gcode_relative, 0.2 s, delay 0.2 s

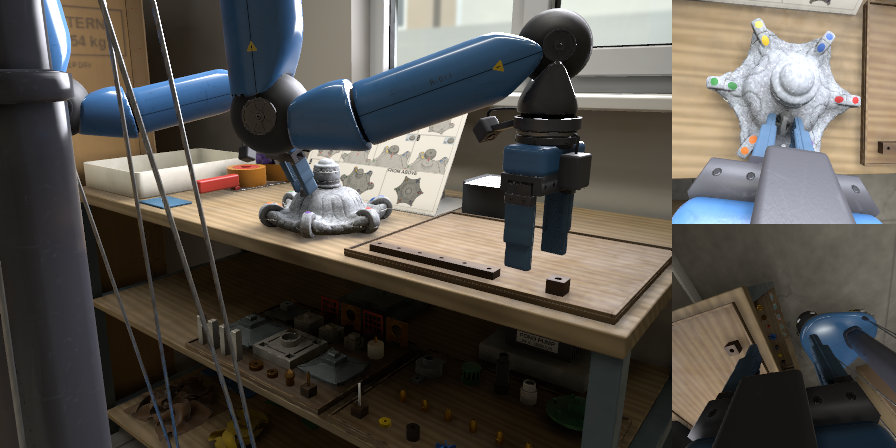R 158 -526 99, 0 0 -100, -93 37 0, 71. L 455 -53 88, 43 -18 -89, -40 -92 0, 24. Base. Camera -498 -594 296, 87 43 -25, 44 -90 -1

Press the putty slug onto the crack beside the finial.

T2 G91 G1 X-4.9 Y1.7 Z9.2
